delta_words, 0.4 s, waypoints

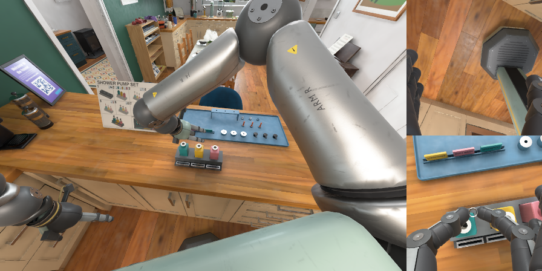R -76 469 430, 17 82 54, 97 -5 -23, 7, tips 0 -15 144, 23 78 145, 0 10 146, -23 78 145. L -403 550 82, 0 100 0, 98 0 22, 126, tips 0 76 145, 23 -74 147, 0 -74 147, -23 -74 147. Base. Camera 1588, 0 75 67, 100 0 0

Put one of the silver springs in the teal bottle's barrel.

R left 25 down 30 near 16 tipaway 0 close 7t500506498i500500500m500489496r500500500 L right 1 away 1 B500500500
